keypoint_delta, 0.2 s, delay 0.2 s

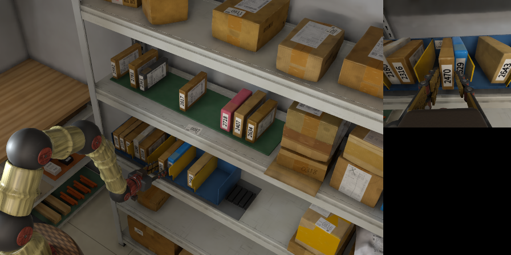R -135 1412 1305, 52 35 78, 83 0 -55, 38. Base. Camera 1483, 0 67 75, 100 0 0

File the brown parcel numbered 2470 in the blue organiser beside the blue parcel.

R485499475503500498502500497 B500500500
